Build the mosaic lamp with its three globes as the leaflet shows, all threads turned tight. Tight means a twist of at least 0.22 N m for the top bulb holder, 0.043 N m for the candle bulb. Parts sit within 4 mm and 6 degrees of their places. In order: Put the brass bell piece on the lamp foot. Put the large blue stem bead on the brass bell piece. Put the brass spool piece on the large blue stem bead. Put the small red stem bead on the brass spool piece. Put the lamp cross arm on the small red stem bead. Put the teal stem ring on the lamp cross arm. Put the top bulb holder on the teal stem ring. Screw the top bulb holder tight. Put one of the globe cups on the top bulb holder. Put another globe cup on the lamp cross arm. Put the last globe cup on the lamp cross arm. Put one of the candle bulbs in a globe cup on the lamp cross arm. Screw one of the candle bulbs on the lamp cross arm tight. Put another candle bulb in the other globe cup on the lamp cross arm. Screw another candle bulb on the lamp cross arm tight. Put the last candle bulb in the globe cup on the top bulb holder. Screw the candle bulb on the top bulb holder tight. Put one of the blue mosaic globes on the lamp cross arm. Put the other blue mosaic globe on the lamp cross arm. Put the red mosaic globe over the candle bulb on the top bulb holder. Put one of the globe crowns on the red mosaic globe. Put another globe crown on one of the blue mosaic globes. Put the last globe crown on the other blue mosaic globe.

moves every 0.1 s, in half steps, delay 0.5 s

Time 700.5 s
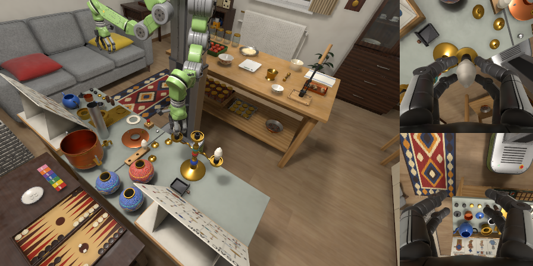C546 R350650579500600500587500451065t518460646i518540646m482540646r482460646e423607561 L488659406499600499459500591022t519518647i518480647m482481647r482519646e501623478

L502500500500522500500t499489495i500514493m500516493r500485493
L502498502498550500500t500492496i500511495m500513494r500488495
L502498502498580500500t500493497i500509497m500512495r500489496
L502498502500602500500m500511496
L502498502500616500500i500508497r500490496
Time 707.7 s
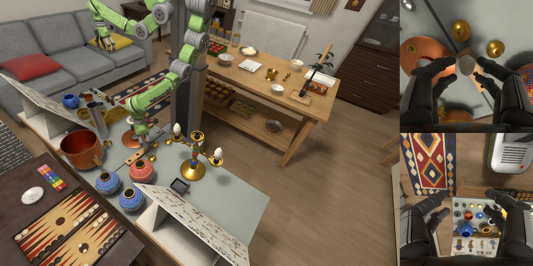C546 R350650579500600500587500451065t518460646i518540646m482540646r482460646e423606561 L441702418500600500542500409035t519525647i518474646m482475647r482525647e486624479

Lt500494500i500505500m500506500r500495500
Lt500498499i500501500m500502499
L502500500t500492497i500508497m500510496r500490496
Lt499486493i500517492m500519491r500481491
Lt499483492i500523489m500525488r500476488
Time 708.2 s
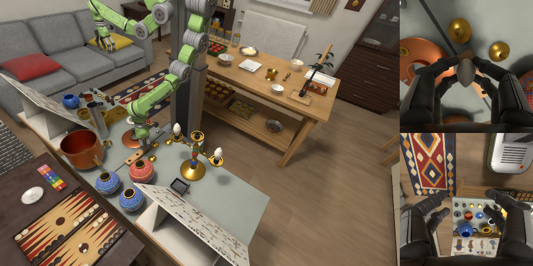C546 R350650579500600500587500451065t518460646i518540646m482540646r482460646e423606561 L441706418500600500542500409017t519515647i518482647m482483647r482517647e486624478

Lr500478489
hold
L502494500
L502480502
L502462500500498500500
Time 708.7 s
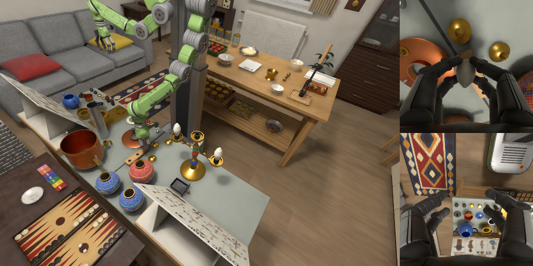C546 R350650579500600500587500451065t518460646i518540646m482540646r482460646e423606561 L441706418500600500542500409010t519511646i518486646m482486646r482513646e486625478

L506446499500488500500
L515434494500476500500
L533418483500454500500
L549404473502434498500
L560396465502414498500
L563396461502402500500
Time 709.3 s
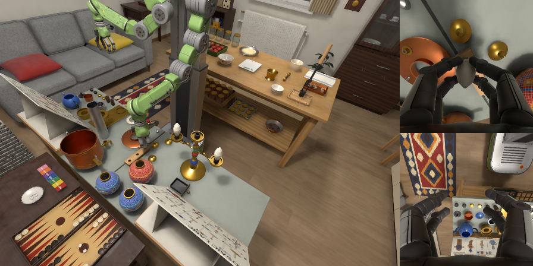C546 R350650579500600500587500451065t518460646i518540646m482540646r482460646e423606561 L441702418500600500543500410009t519511646i518487646m482486646r482513646e487624479

L563400459502396500500
L563406461502394498500
L561408461502394498500
L560412463502394498500
L562416463502394498500
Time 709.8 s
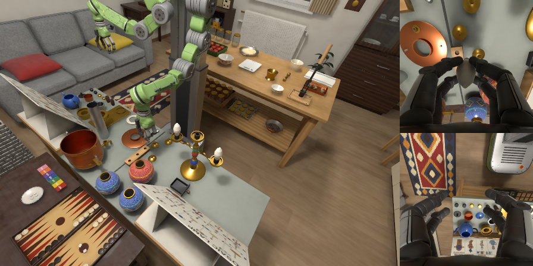C546 R350650579500600500587500451065t518460646i518540646m482540646r482460646e423606561 L450680413499600499579500439009t519511646i518487646m482487646r482513646e490622479

L568418464502392498500
L574420463500392498500
L582424466500394498500
L598432470500398500500
L609442474500402500500
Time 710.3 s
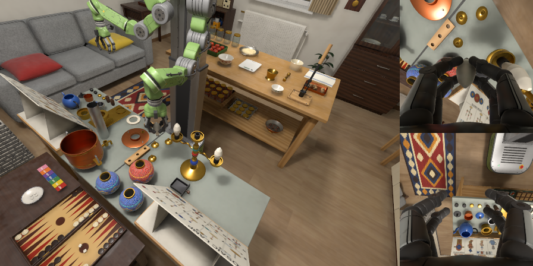C546 R350650579500600500587500451065t518460646i518540646m482540646r482460646e423606561 L466656403499600500596501527009t519511646i518487646m482487646r482513646e493615472

L612462482500416500500
L605478489500432498500
L581494496500454498500
L557500500500472498500
L528502502500488500500
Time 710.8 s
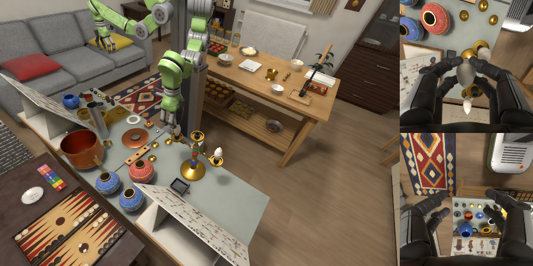C546 R350650579500600500587500451065t518460646i518540646m482540646r482460646e423606561 L486636393499600500533501595008t519511646i518487646m482487646r482513646e499602464

hold
hold
hold
L502498502
L502498502
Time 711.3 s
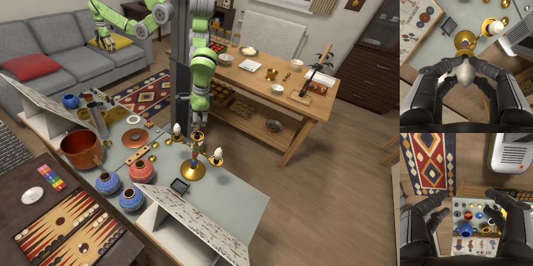C546 R351650579500600500587500450065t518460646i518540646m482540646r482460646e423606561 L510631390499600500479500598008t519511646i518487646m482487646r482513646e508597462

L501498504
hold
hold
hold
L500502500498476498500
L500508498496456497500e498510502
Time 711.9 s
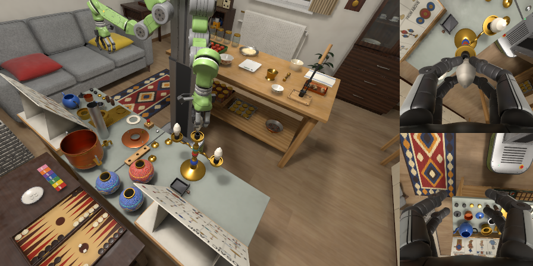C546 R350650579500600500587500451065t518460646i518540646m482540646r482460646e423606561 L511631390499600500477500597008t519511646i518487646m482487646r482513646e508597462

L500512498496452499500e497510504
L500514500496460499500e499508506
L500516502498478500500
L500518502498498500500
L500512500500528500500
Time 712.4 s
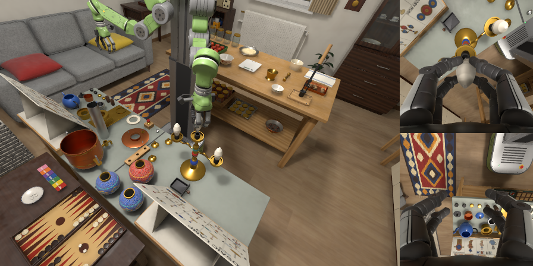C546 R351650579500600500587500451065t518460646i518540646m482540646r482460646e423606561 L511632390501600499463501593008t519511646i518487646m482487646r482513646e508598463

L500504502500558500500
L500500502500588500500
L500500502500608500500
L500500502500618500500
L500500502500618500500
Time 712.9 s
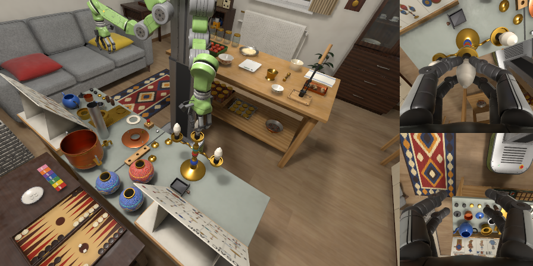C546 R351650579500600500587500451065t518460646i518540646m482540646r482460646e423606561 L511636390501600497449503586008t519511646i518487646m482487646r482513646e508600464

L500500502500618500500
L500500502500618500500
L499500504500618500500
L499500504500618500500
L497500504500618500500
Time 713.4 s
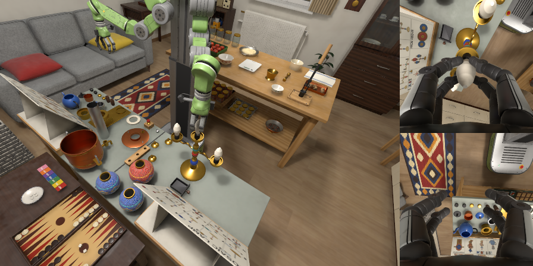C546 R351650579500600500587500451065t518460646i518540646m482540646r482460646e423606561 L511636390499600497533503594008t519511646i518487646m482487646r482513646e508597465

L497500504500618500500
L499500504500618500500e501486496
L499500504500618500500
L499500504500618500500e499492496
L499500504500616500500e499498496
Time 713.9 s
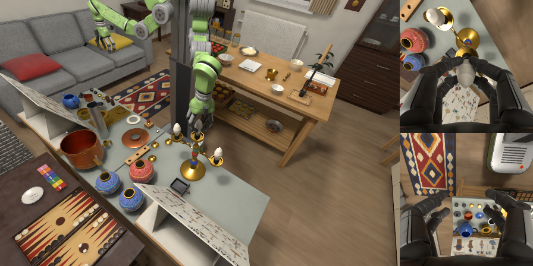C546 R351650579500600500587500451065t518460646i518540646m482540646r482460646e423606561 L511637390498600499599502516008t519511646i518487646m482487646r482513646e508592466

L499500504500618500500e497502495
L499500504500618500500e496500497
L499500504500618500500e496500499
L499500504498616500500e496504501
L499500504498618500500e498504502
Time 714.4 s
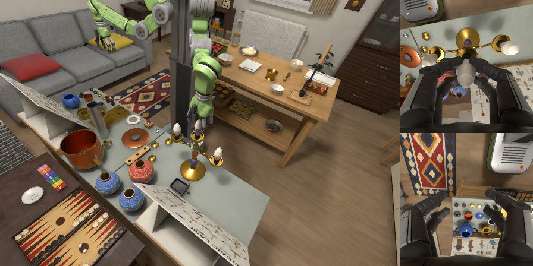C546 R351650579500600500587500451065t518460646i518540646m482540646r482460646e423606561 L511637390498600502562502422008t519511646i518487646m482487646r482513646e508587465

L499500504500616498500e498502502
L499500504500600498500e498502502
L499500504500578500500i500520491m500522490r500479490e500504502
L501500504500546500500t499492496i500513494m500515493r500486494
L501500504500520500500t499503499i500500499m500501498r500500499
